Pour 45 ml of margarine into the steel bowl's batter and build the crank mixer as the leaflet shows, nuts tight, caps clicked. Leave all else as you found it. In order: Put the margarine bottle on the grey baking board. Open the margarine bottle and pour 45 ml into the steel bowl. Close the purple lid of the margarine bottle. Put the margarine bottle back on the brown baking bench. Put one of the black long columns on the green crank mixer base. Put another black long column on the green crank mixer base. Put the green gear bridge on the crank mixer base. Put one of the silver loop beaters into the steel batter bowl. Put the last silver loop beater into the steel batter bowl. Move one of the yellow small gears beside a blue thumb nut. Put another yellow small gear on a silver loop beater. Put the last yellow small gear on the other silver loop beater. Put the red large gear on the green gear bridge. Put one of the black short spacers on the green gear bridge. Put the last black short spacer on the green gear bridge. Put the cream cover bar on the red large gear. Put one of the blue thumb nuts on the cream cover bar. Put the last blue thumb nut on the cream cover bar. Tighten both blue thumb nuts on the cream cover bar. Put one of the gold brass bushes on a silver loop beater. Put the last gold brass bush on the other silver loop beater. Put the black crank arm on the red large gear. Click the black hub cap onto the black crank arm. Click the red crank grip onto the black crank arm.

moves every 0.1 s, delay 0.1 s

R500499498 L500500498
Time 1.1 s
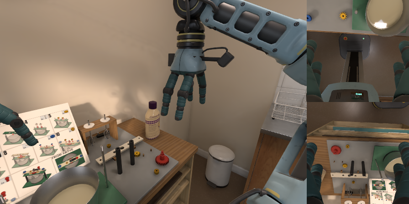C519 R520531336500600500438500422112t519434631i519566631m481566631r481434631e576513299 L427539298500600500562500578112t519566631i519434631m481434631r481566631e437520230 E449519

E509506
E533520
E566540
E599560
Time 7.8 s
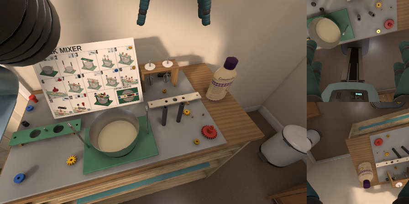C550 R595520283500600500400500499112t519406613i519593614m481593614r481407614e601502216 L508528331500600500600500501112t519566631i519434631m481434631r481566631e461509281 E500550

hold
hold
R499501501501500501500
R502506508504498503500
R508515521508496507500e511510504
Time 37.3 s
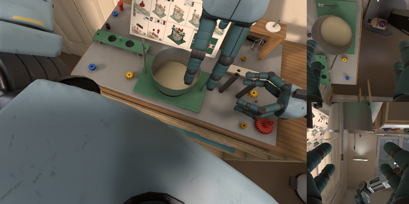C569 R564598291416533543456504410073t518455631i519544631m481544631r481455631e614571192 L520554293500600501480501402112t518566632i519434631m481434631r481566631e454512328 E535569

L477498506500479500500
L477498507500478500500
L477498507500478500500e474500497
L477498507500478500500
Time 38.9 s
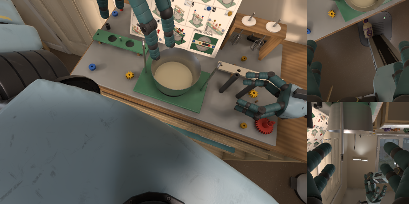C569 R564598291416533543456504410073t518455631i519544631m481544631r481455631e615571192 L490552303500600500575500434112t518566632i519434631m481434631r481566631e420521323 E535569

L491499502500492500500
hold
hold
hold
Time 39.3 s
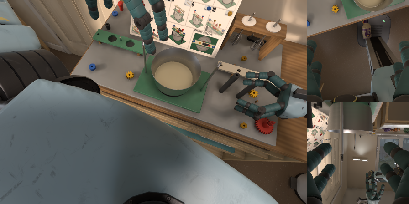C569 R565598291416533543456504410073t518455631i519544631m481544631r481455631e615571192 L488552304500600500579500439112t518566632i519434631m481434631r481566631e418522323 E535569

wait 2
L500499498
hold
L501500499
L500500499
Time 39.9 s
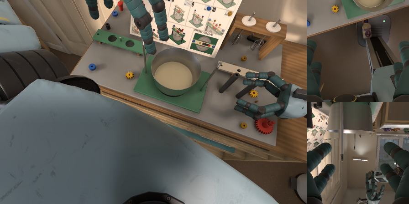C569 R564598291416533543456504410073t518455631i519544631m481544631r481455631e615571192 L488551304500600500579500439112t518566632i519434631m481434631r481566631e419522323 E535569

hold
hold
B497500500
B489500500
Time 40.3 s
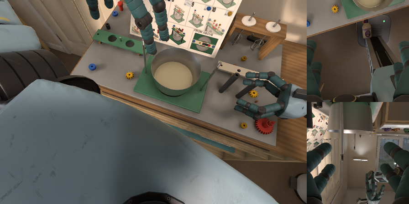C569 R564599291416533543456504410073t518455631i519544631m481544631r481455631e614571192 L488552303500600500579500439112t518566632i519434631m481434631r481566631e418522323 E535569

B478500500
B467500499
B457500499
B448500499
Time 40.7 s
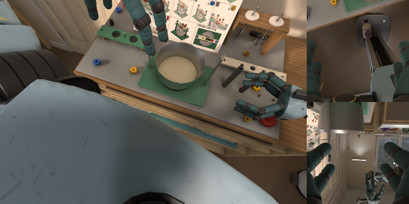C569 R559594292416533543456504410073t518455631i519544631m481544631r481455631e608567192 L482547305500600500579500439112t518566632i519434631m481434631r481566631e413518324 E535569

B441500500
B437500500
B436500499
B436500499
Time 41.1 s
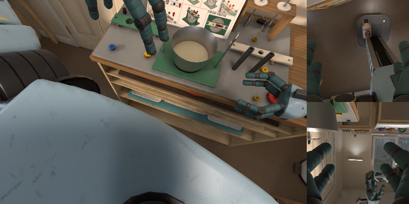C569 R554594287416533542456504410073t518455631i519544631m481544631r481455631e607567190 L478547298500600500580500439112t518566632i519434631m481434631r481566631e410518320 E535569

B437500499
B441500499
B448500499
B457500500
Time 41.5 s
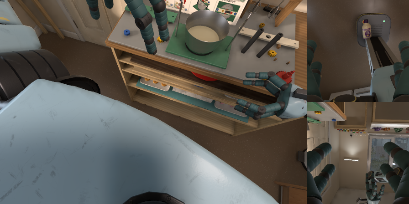C569 R562593290416533542457504410073t518455631i519544631m481544631r481455631e613567192 L485547302500600500580500440112t518566632i519434631m481434631r481566631e416518321 E535569

B466500500
B477500500
B488500500
hold
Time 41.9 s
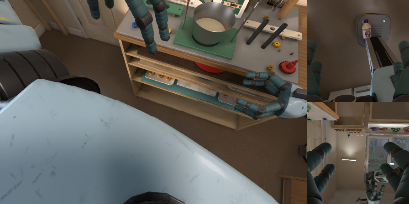C569 R565593291416533543456504410073t518455631i519544631m481544631r481455631e616567193 L489546303500600500579500439112t518566632i519434631m481434631r481566631e420517324 E535569

hold
hold
hold
hold
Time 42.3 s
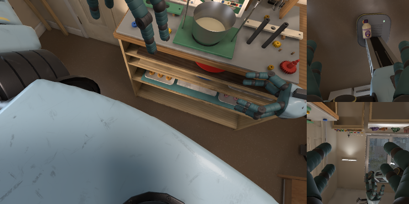C569 R566596291416533543456504411073t518455631i519544631m481544631r481455631e615569191 L490549304500600500579500439112t518566632i519434631m481434631r481566631e420520324 E535569

hold
hold
hold
hold
